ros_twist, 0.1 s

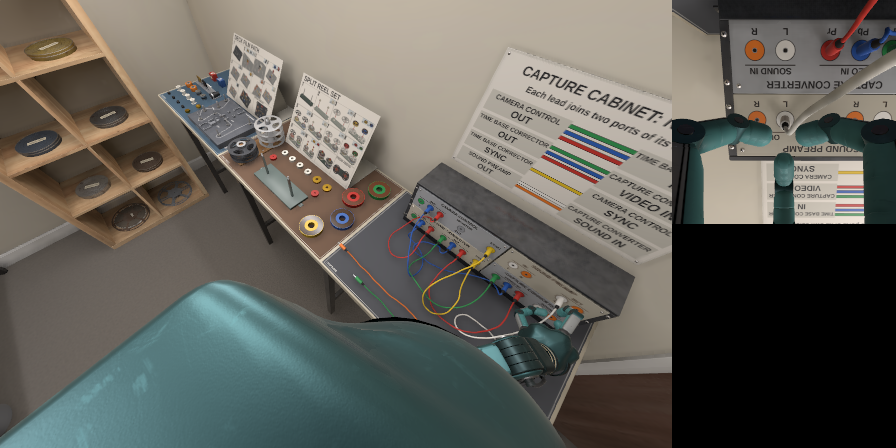R 544 -246 1006, 96 -7 -27, 19 86 48, 24, tips 0 -21 136, 18 10 136, -17 10 136. Base. Camera 81 48 1614, 40 37 -84, 68 -73 0

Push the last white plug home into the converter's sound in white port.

twist: {linear: {x: -0.104, y: -0.068, z: 0.117}, angular: {x: 0.06, y: -0.37, z: -0.27}}
gripper: {position: 0.025}
thumb: {thumb_x: 0.000, thumb_y: 0.000, thumb_z: 0.000}
index: {index_x: 0.000, index_y: 0.000, index_z: 0.000}
middle: {middle_x: 0.000, middle_y: 0.000, middle_z: 0.000}
cmd_vel: {linear: {x: 0.000, y: 0.000}, angular: {z: 0.00}}
